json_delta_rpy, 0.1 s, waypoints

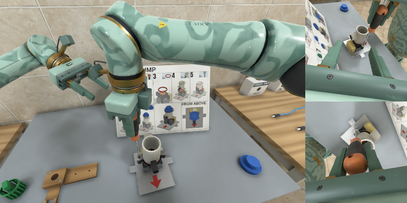R 406 90 229, -1 1 -100, 99 -12 -1, 33. L 503 224 262, -23 -85 -46, -97 26 0, 54. Base. Head 8 39. Camera 193 12 487, 77 10 -63, 13 -99 0

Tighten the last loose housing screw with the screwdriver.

{"right": {"position": {"x": 4.5, "y": -3.4, "z": -2.0}, "rotation": {"roll": -0.5, "pitch": -0.2, "yaw": -51.0}, "grip": 0.21}, "left": {"position": {"x": -0.2, "y": 0.4, "z": 0.1}, "rotation": {"roll": 0.0, "pitch": 0.1, "yaw": 0.0}}, "head": {"pan": -0.5, "tilt": 0.1}}
